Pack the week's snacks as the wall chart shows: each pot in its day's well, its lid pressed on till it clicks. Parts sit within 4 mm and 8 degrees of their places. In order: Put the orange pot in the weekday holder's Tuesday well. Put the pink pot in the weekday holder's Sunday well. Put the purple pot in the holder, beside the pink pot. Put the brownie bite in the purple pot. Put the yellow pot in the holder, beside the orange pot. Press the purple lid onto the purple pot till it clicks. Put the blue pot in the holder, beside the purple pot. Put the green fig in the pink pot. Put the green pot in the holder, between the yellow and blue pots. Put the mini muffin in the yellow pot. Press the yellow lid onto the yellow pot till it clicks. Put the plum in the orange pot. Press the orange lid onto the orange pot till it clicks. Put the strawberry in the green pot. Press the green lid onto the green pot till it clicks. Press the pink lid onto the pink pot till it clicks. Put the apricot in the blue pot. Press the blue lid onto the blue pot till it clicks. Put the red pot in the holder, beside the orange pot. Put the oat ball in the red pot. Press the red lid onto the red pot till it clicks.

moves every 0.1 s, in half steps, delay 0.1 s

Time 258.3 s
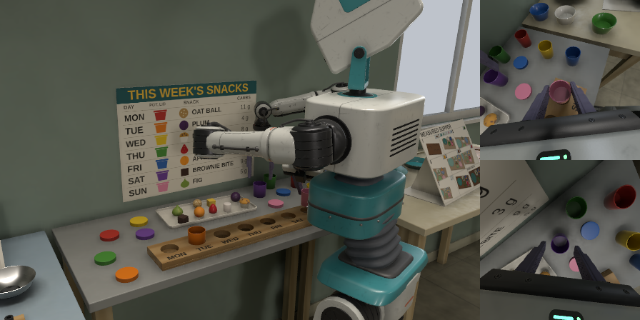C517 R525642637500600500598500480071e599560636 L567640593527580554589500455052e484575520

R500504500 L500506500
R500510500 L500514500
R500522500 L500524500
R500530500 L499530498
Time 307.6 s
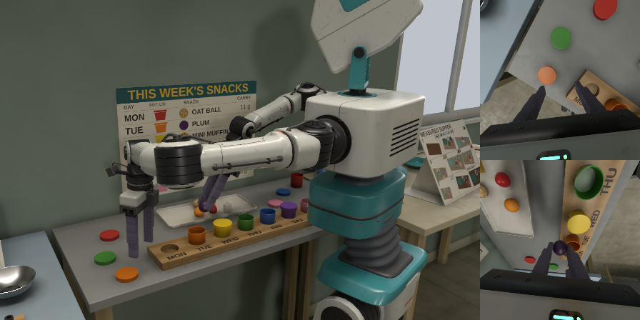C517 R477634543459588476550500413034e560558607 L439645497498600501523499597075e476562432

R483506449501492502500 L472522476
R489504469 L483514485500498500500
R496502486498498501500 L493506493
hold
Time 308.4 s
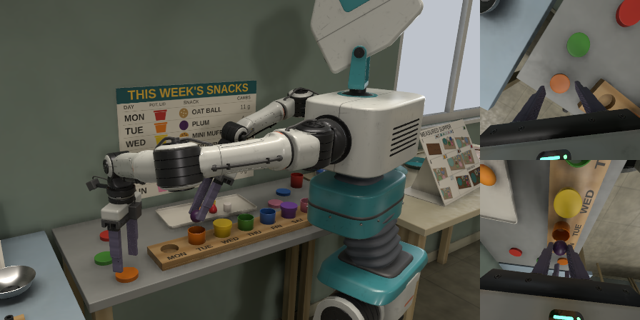C517 R473635530460588473556500417034e554560598 L432650491500600500520500598075e476563433

R498528501 L500534500499500498500
R500536500 L500542500
R500532500 L501536502
R500520500 L500524500e494498509
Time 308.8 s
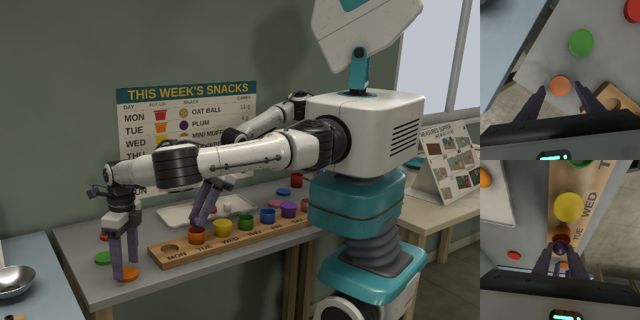C517 R473641530460588473555500417034e554564597 L432657491501600500520500598075e475565435

R500510500
L498502501
hold
R500498500500500500515 L500500500500500500476
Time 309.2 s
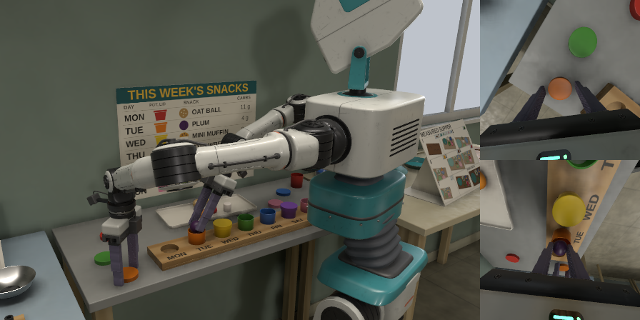C517 R473644530460588473555500417034e554565597 L432660491501600500520500598075e474565436

hold
hold
R500500500
hold
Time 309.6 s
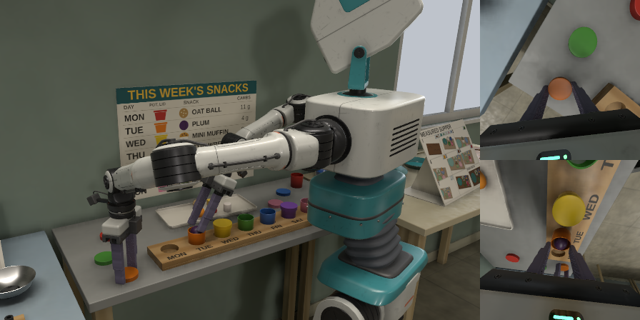C517 R473643530460588473556500417049e554565597 L432660491501600500520500598058e474565436

hold
R501500502 L501498502
R502494506 L501490502500500500490
R502486518502500499495 L503476501
R507482539 L508456509
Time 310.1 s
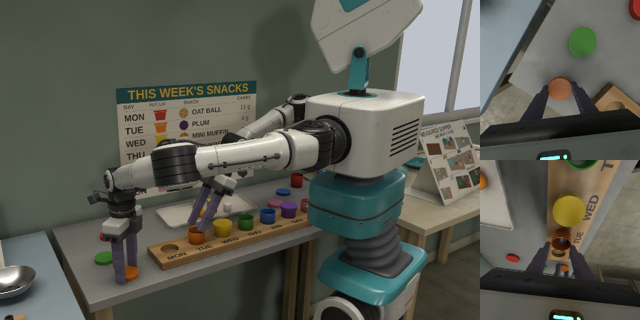C517 R473643531460588473555500417049e554565598 L432659491500600500520500598058e474565436

R510484561502498499500 L518440519499500498500
R513486580504494492500 L533438535498500494500
R516488593508490487500 L549444551497500488500
R516488595512488485500 L559456562496500486500
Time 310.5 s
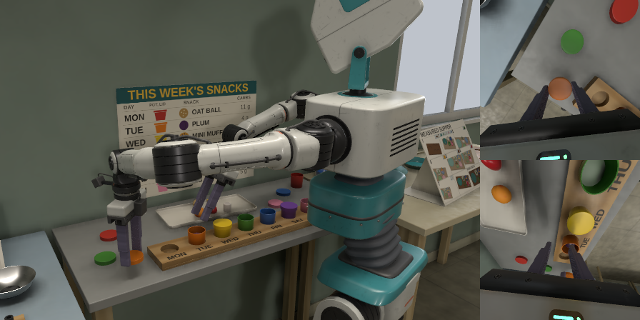C517 R475639543463589474557500418044e558563605 L436647495502600500520500598058e475562435

R515492598512486482500 L563468569496500486500
R515496598512486482500 L567478571497500485500
R515502598513486484500 L567484571499500484500e482488553
R516510595514486486500 L569488570498500487500
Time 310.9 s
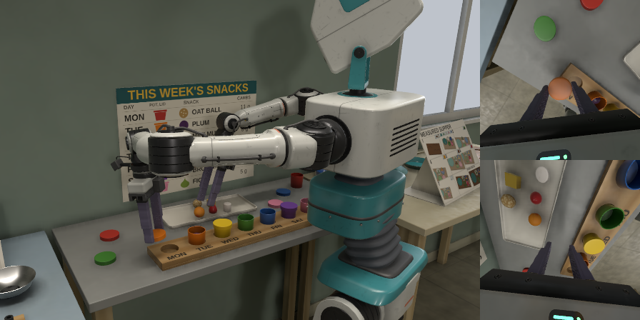C517 R478637565476595479565500424044e562562609 L449639510512599497520501598058e471560444

R516520593514486486500 L567492571498500487500
R514530582513488487500 L562500564498500487500
R510532568512490489500 L551504555498500489500
R507526546510494493500 L536506539500500493500
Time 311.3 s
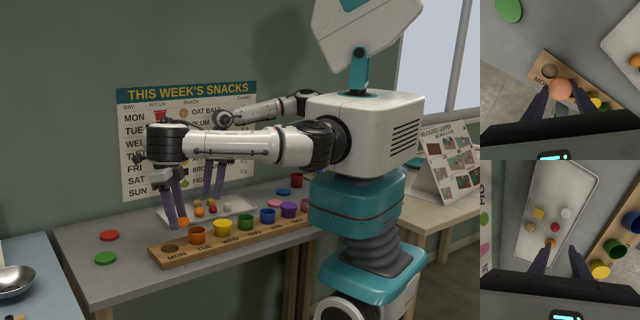C517 R481641585488598487573499431044e562563609 L464638526522597495520501598058e467559457

R505518525505498497500 L523506523
R502508513 L509502510
R501502504
L500500500
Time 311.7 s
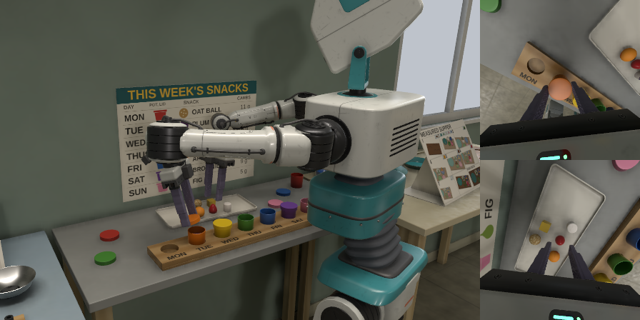C517 R482646592492599490575500434044e561565608 L469639532525597495520500598058e466560463

hold
R500502500 L502502499
R499510498 L508508497
R499520498 L514514496
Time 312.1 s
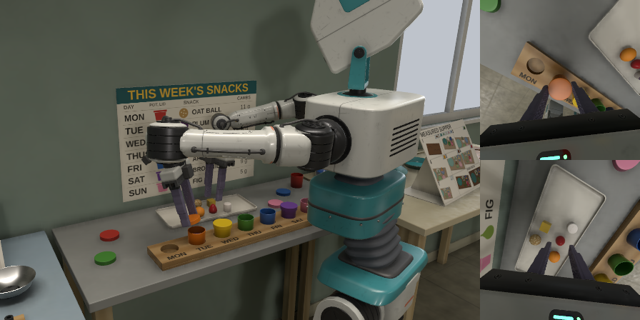C517 R482646592492599491575500433044e561565608 L470639532525597495520500598058e466560462

R499536498 L514518496
R499550498 L511518498
R499542498 L508516497
R499528498500498500480 L506512498
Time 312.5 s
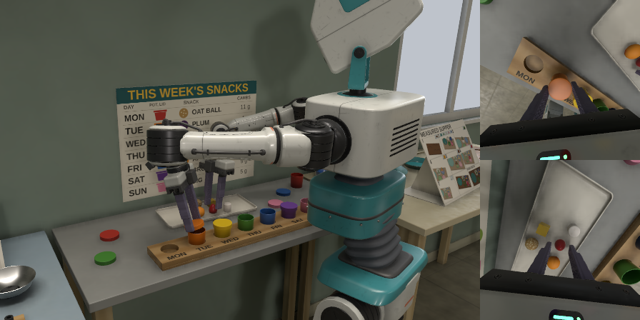C517 R482655592492599491575500434044e560570607 L472643531525597495520500598058e466562462

R500512500 L506506498
R500504500 L508504497501500502500
L506504498502500513500e501488494
L502506499505500525500
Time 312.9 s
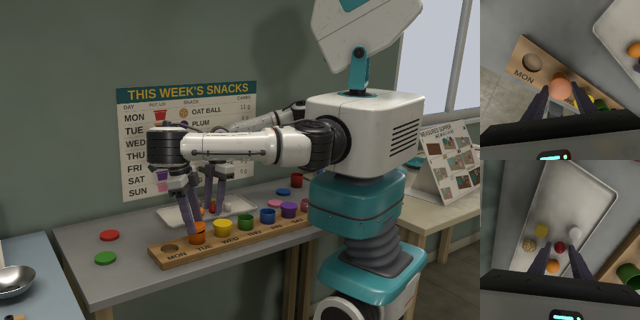C517 R482657592492599491575500434044e560572606 L474645530523597495520500598058e466562461

L500506500507500532500
L500508500507500529500
L498512501505500518500
L498516501
